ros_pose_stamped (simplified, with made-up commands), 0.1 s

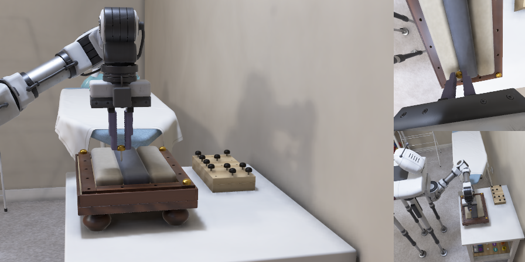R 556 -208 154, 1 0 -100, 100 0 1, 15. Base. Camera 463 -1185 384, 24 95 -20, 97 -24 2
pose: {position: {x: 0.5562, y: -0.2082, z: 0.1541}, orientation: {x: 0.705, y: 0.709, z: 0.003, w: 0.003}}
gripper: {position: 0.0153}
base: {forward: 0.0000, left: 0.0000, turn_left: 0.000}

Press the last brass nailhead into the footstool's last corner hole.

pose: {position: {x: 0.5170, y: -0.2419, z: 0.1511}, orientation: {x: 0.706, y: 0.709, z: 0.000, w: 0.002}}
gripper: {position: 0.0000}
